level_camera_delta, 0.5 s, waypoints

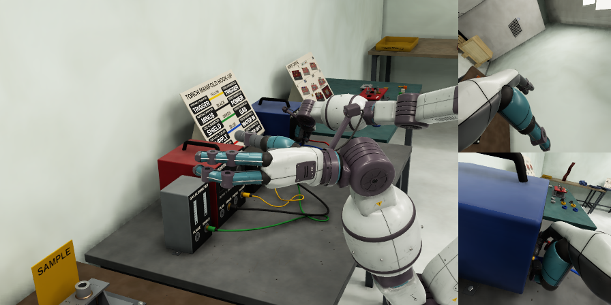R 266 844 2231, -31 93 19, 53 1 85, 0, tips 22 43 133, 31 70 135, 9 56 78. L -22 332 878, -89 -10 45, 45 2 89, 119, tips 21 14 152, 30 -130 154, 6 -130 154. Base. Camera 881, -2 36 93, 100 4 0

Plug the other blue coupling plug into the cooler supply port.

R502501499500498500499t500502499i499498499m500500499 L497502502500500500500t500500500i500500500m500500500 B501500501
